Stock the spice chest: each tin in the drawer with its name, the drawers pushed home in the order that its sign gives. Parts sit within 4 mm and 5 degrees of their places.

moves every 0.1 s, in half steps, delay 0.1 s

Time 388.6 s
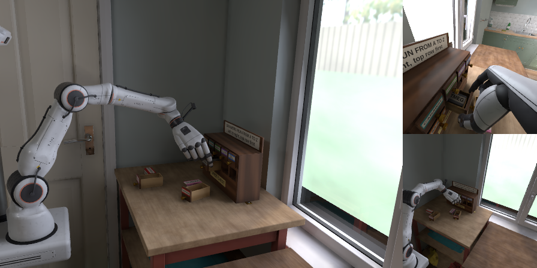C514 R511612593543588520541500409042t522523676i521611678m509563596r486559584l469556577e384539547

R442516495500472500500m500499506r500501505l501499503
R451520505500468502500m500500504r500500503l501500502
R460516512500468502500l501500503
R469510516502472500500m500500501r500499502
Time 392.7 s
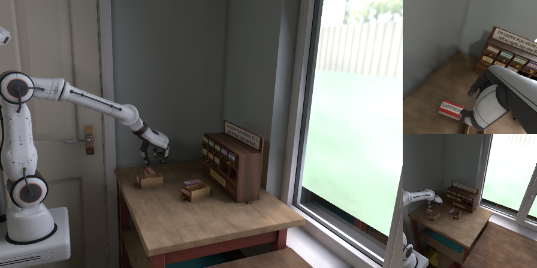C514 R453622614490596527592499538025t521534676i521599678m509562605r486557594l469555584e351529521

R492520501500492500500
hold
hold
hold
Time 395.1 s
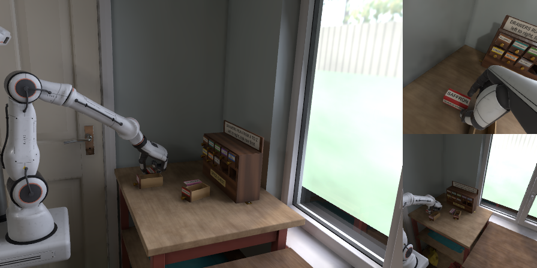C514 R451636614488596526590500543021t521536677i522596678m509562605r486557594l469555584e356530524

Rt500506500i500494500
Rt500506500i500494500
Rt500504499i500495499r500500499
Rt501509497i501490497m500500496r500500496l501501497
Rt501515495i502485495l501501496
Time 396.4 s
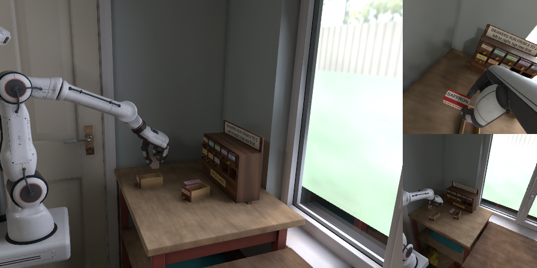C514 R456618609494597524597500526016t521540676i521592678m509563595r486558584l470558576e350529520

R546472450490534499500
R548478451490534499500m500501497r499502498
R548480451490536499500
R548480453490536500500
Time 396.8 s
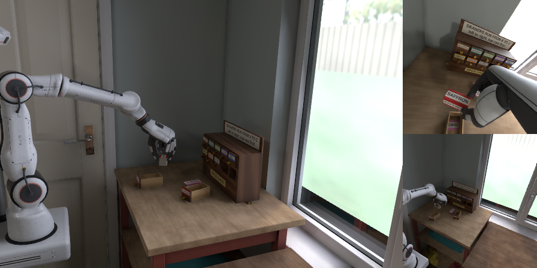C514 R466612599500598520600500500016t521540676i521592678m509563590r486559581l469559573e351529521

R548480453490534500500
R548480451490534500500
R548480451490536502500
R548482451491534503500
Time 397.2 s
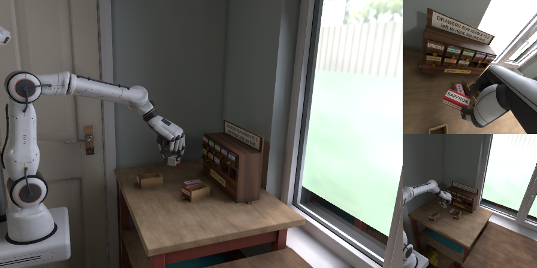C514 R478607587504599512595500470016t521540676i521592678m509564589r486560580l469559573e359530526

R550484451491534503500
R548486453491534505500
R545490454491534505500
R545498454491536505500
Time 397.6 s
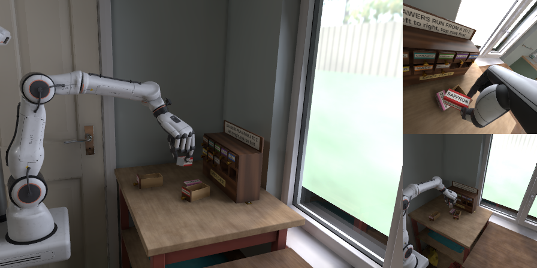C514 R489603576503600506585501447016t521540676i521592678m509564589r486560580l469559573e369532532

R542510460491534505500
R533530467493532505500
R526544474493530503500
R514546486495520503500
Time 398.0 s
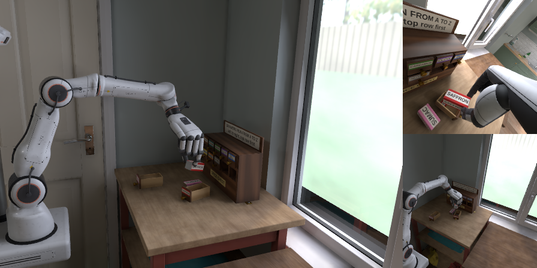C514 R497606568501600502570501428016t521540676i521592678m509564589r486560580l469559573e379535537

R503540494498510502500
R498522498498504500500
hold
hold
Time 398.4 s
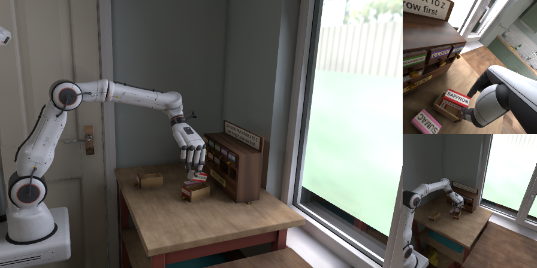C514 R499614566499600499562500422016t521540676i521592678m509564589r486560580l469559573e384537540

hold
R498498498
R496508497
R494528497502500498500
R496544497505500497500
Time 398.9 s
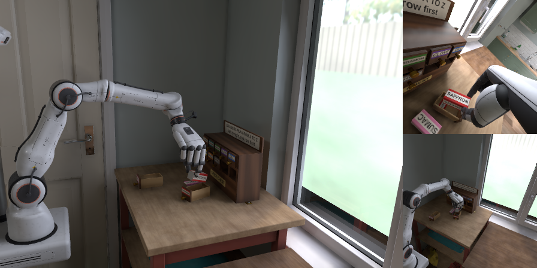C514 R498615566499600499562500422016t521540676i521592678m509564589r486560580l469559573e384537540

R496548497
R498540498
R498530498
R498520498
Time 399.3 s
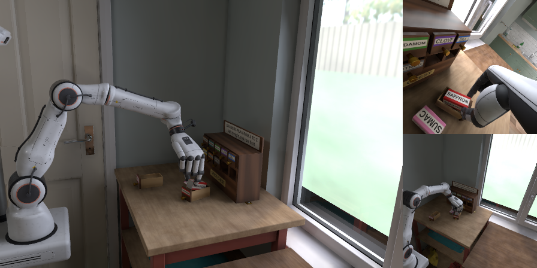C514 R498625566500600501562500422016t521540676i521592678m509564589r486560580l469559573e385538540

R500516500
R502510502
hold
hold
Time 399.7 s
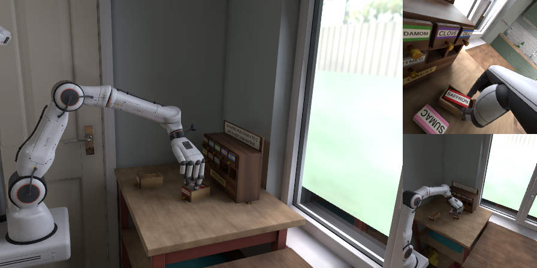C514 R499630567500600501562501422016t521540676i521592678m509564589r486560580l469559573e386538540

hold
hold
Rt500508498i501492498
Rt499500500i500499500
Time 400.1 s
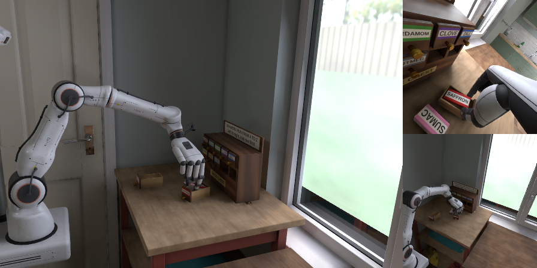C514 R499629567501600501562500422016t521540676i521592678m509564589r486560580l469559573e386538540

R498496498t500499500i500501500
Rt500499500i500502500
Rt500498500i500502500
Rt500498500i500502500
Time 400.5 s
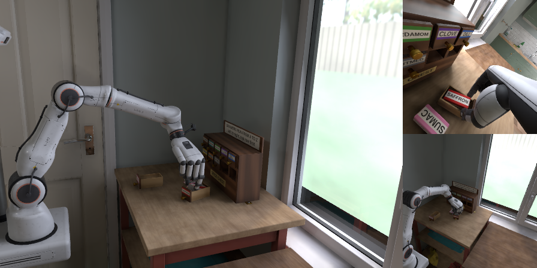C514 R499629567501600501562500422020t521538677i521594678m509564589r486560580l469559573e386538540

R495500495507502491500t501492500i500508500m500499506r500499502l501498503
R491500491515502480500t501488500i500512500m500498510r500497509l501496505
R486498488518500474500m500498511r500498508l501497508
R485498490520500473500t500495500m499500509l500500505
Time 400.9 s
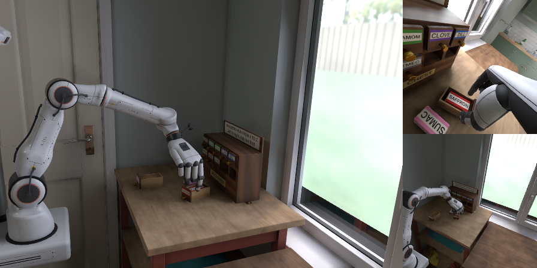C514 R498629566510599508562500421033t521528677i521604678m509562597r486558586l469556577e382536538

R487500490522502473500m499500506r500500503l501500503
R488502488520502473500r500500503l501500502
R489506490515500478500m500500502r500500503l500500502
R491514495510500485500r500500503l500500503
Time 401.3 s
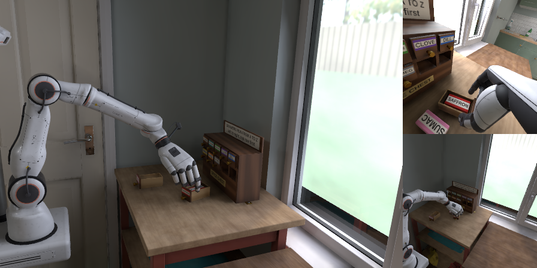C514 R497630565531592524562500421038t521525677i521607678m509561605r486558591l470556582e368531530

R494522497505500493500
R498526498r500500502
R500516498
hold
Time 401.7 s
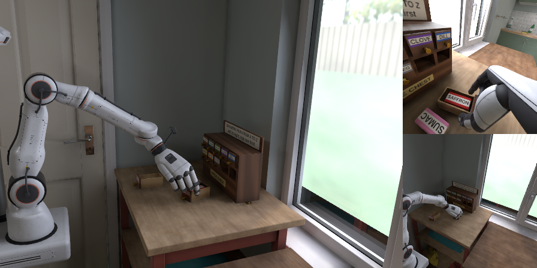C514 R496635565534590527562500421038t521525677i521607678m509561605r486558594l469556584e368531530

hold
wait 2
Rt500506500i500494500
hold
Rt500506500i500493500
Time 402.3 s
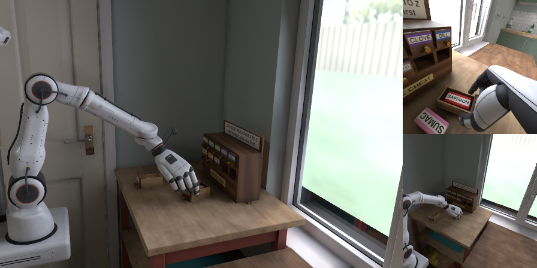C514 R496634565534590526562500421033t521528677i521604678m509561605r486558594l469556584e368531530

Rt500499500i500493500
Rt501509498i501489498m500500499r500500499l501500499
Rt501520496i502480495m500500496r500500496l501501496
Rt502530492i503474492m500500495
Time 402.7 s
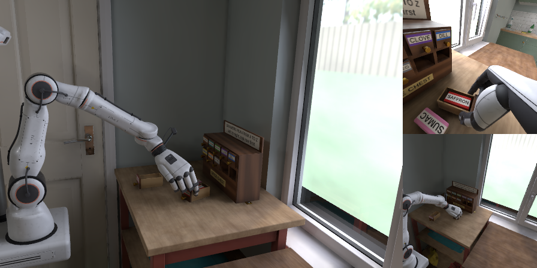C514 R496634565534590526562500421030t521529677i522600678m509561604r486558593l470556584e368531530

Rt502529493m500500495r500500496l501501496
R500488500502502500500t502530493i503473493m500500495r500500496l501501497
R504470503504506499500m500500496r500500496l501501497
R513448510502514498500i504473493m500500496r500501496l500501497
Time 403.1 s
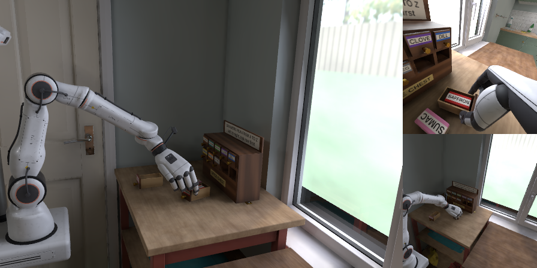C514 R497633565534590527561501421028t521531676i520600678m509562597r486558587l470557579e368531530

R525430522502524498500m500500496r500501496l500501497
R534424529500528498500m500500496r500501496l500501497
R540426530500528498500m500501496r499501496l500501497
R540440528500524498500
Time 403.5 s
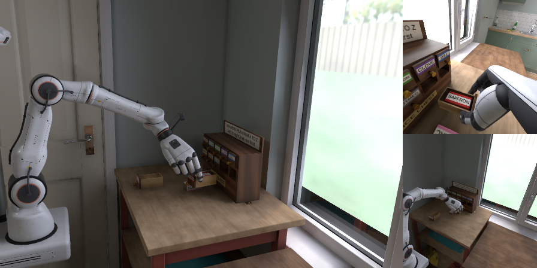C514 R503618570540589521546501411028t521532676i521600678m509562592r486559583l470559575e371532533

R537464522500514498500i504472492m500502498r499502498l500501498
R528484514500506498500
hold
hold
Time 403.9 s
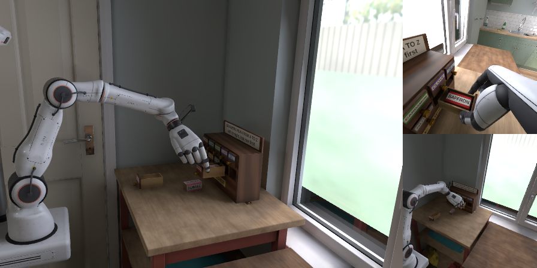C514 R510612574542589517536500407029t521531676i521600678m509564590r485560580l469560572e380536539

hold
hold
R502498500500500498500
R506498501501500496500
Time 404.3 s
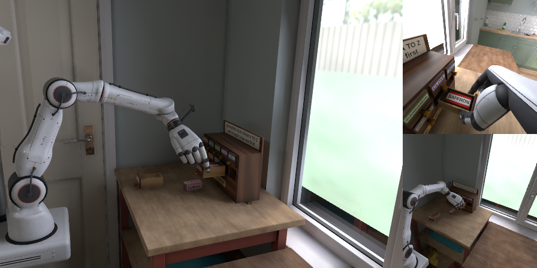C514 R510612574543589517537500407029t521531676i521600678m509564590r485560580l469560572e380536539

R508498501
R508498501500500498500
R508498501
R508498503
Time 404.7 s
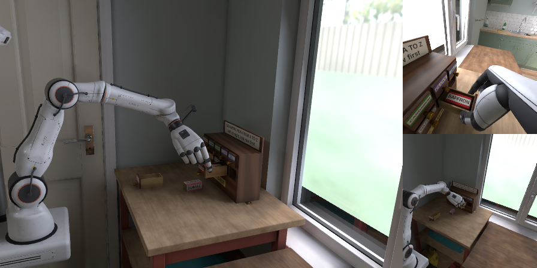C514 R512612574544588517537500407029t521531676i521600678m509564590r485560580l469560572e381536539

R510496503
R510496503
R510498501
R510498503
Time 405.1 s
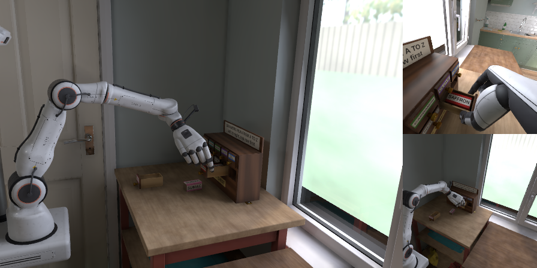C514 R514612575544588517537500407029t520531676i520600678m509564590r485560580l469560572e383537541

R510498503
R510498503
R510498503
R510498503
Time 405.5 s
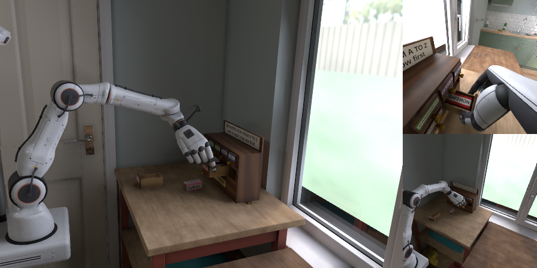C514 R517612576544588517536500407029t520531676i520600678m509564590r485560580l469560572e385538542

R510498503
R510496503
R510498503
R510498503
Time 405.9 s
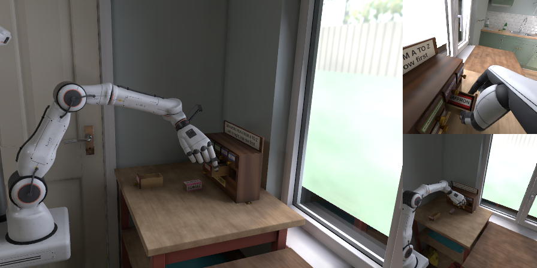C514 R519611577544588517536500407029t520532676i520600678m509564590r485560580l469560572e387539543

R510498503
R510498503
R510498503
R510498503
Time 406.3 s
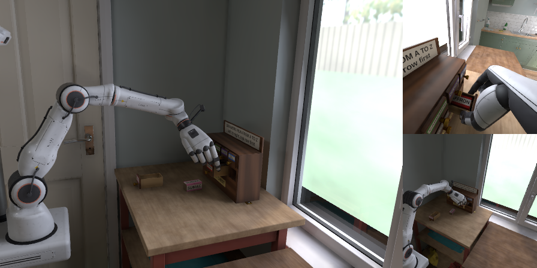C514 R521612578544588517537500407029t520532676i520600678m509564590r485560580l469560572e389540544

R508498503
R504498501
hold
hold
R487498494
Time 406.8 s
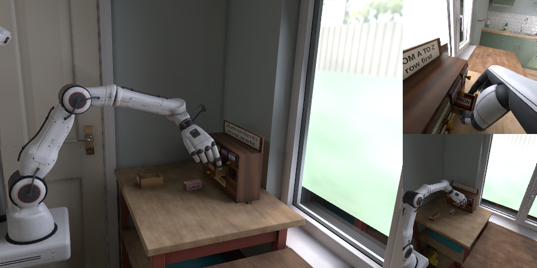C514 R523612579544588517536500407029t520532676i520600678m509564590r485560580l469560572e390541545

R474498488
R468496485
R466496485
R466496487
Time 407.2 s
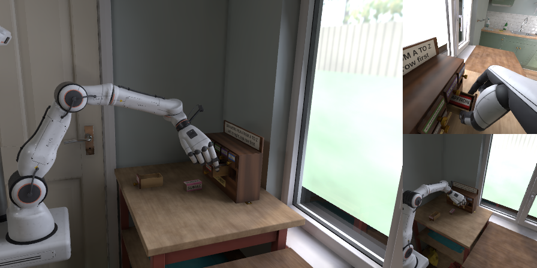C514 R519612577544588517537500407029t521531676i521600678m509564590r485560580l469560572e387539543

R466496487
R468498485500498500500
R470498485
R481496491
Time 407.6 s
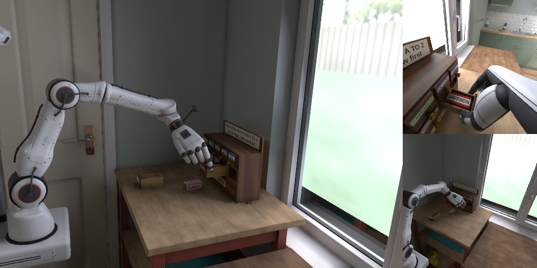C514 R513612575544588518537500407029t521531676i521600678m509564590r485560580l469560572e381536539

R492498497
hold
hold
R481496491499500504500
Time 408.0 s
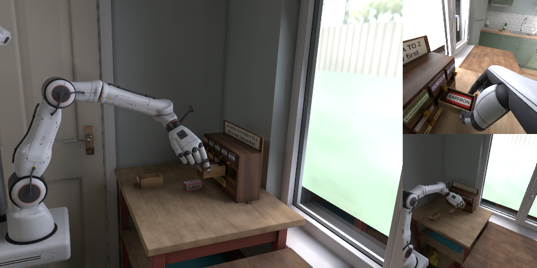C514 R510612574544588518538500407029t521531676i521600678m509564590r485560580l469560572e379535538

R462496484499500506500
R450494480499500506500
R449496478
R464498484499502504500
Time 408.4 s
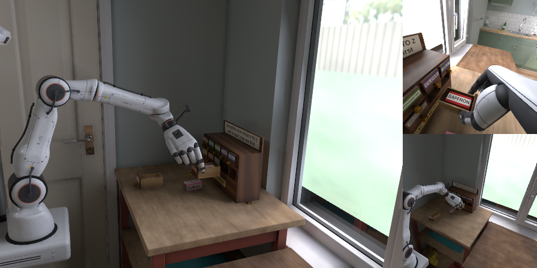C514 R503611571541589517538500407029t521531676i521600678m509564590r485560580l469560572e374533535

hold
R529500508
R556498519
R514500502
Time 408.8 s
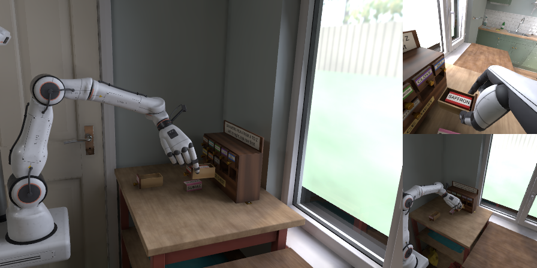C514 R501611570540590517537501407029t521531676i521600678m509564590r485560580l469560572e373533535

R454498483
R454492483501498496500
R492496497
R529502510500500498500
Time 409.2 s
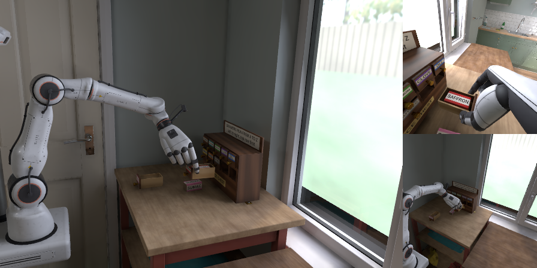C514 R498611569540590517537500407029t521531676i521600678m509564590r485560580l469560572e371532533

R546500517501500496500
R548498517503500496500
R540498514503500496500
R523496508503500496500
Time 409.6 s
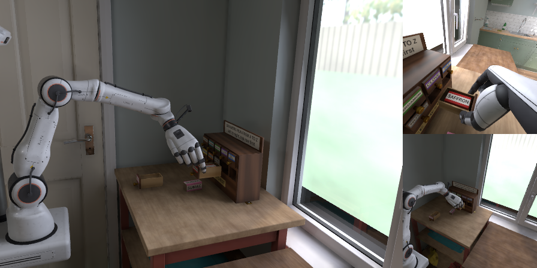C514 R507612572542589517538500407029t521531676i521600678m509564590r485560580l469560572e377534537

hold
hold
hold
R498498500500500498500
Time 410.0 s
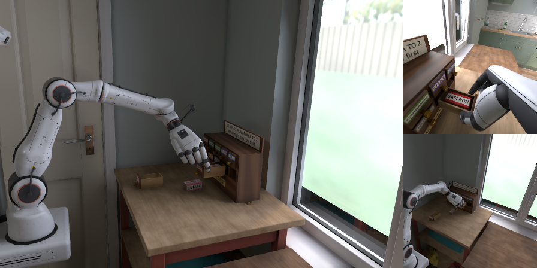C514 R510611574543589518538501407029t521531676i521600678m509564590r485560580l469560572e379535538

R502498500501502496500
R506498501501502496500
R508500501
R508498501500500498500
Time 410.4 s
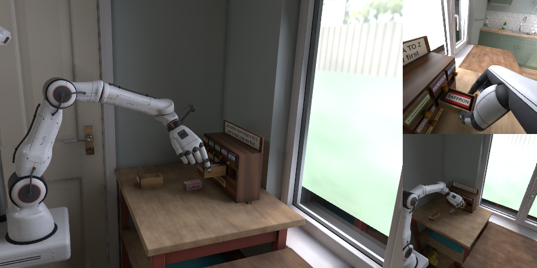C514 R511612574545588518537500407029t521531676i521600678m509564590r485560580l469560572e380536539

R508498503
R508498503
R508498503
R508496501
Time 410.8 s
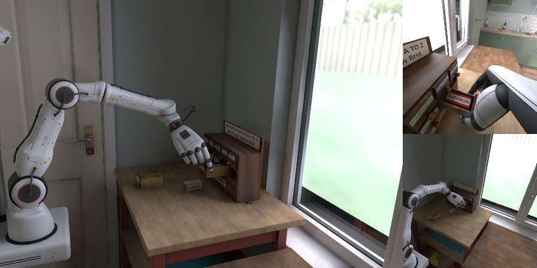C514 R513612575545587518537500407029t521531676i521600678m509564590r485560580l469560572e382536540

R510496501
R510498503
R510498503
R510498503
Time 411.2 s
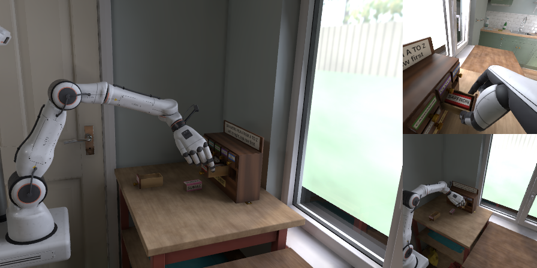C514 R515612576545588518537500407029t520531676i520600678m509564590r485560580l469560572e383537541

R510498503
R510498503
R510498503
R510498503
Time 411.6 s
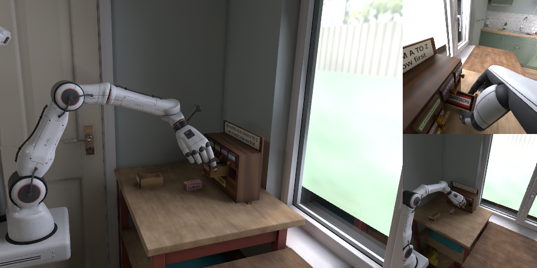C514 R518612577545588518537500407029t520531676i520600678m509564590r485560580l469560572e385538542

R510498503
R510498503
R510498503
R510498503
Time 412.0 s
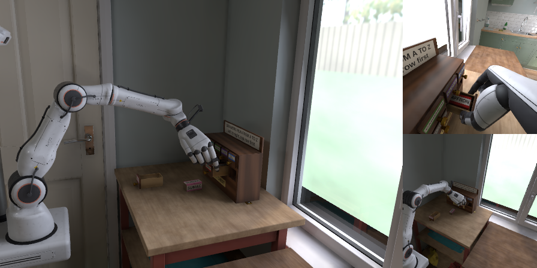C514 R520612577545588518537500407029t520531676i520600678m509564590r485560580l469560572e387539543

R510496503
R508496503
R506498501
hold
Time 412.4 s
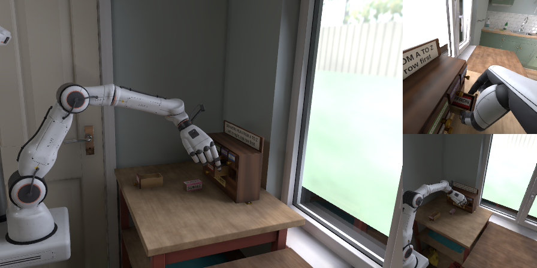C514 R522612578545588518536500407029t520532676i520600678m509564590r485560580l469560572e389540544

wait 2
R498498500500500500500t501515497i502486497
R496498497t499500500i500499500
Rt500499500i500501500
Rt500498500i500501500
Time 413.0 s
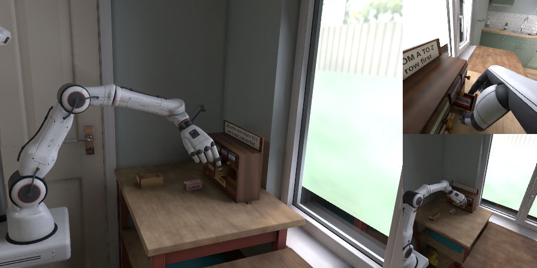C514 R522612578545588518537500407032t520529677i520602678m509564590r485560580l469560572e389541544

Rt500499500i500502500
R494498497t500498500i500502500
R475500490500496500500t501492500i501508500m500499506r500499502l501497503
R452504481500492500500t501493500m500498510r500497509l500498504
R436508482500484500500t501496500m500498511l501497508
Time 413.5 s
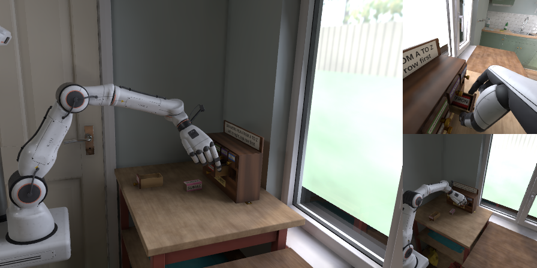C514 R520612578545588518538500407037t520526677i520606678m509563591r485560581l469559573e387539543

R430514492500478500500m500500508r500499504l500499505
R435522504500476502500m500500505r500500503
R445524514500474502500m500500503r500500503l501500502
R466516521500478502500l501500502
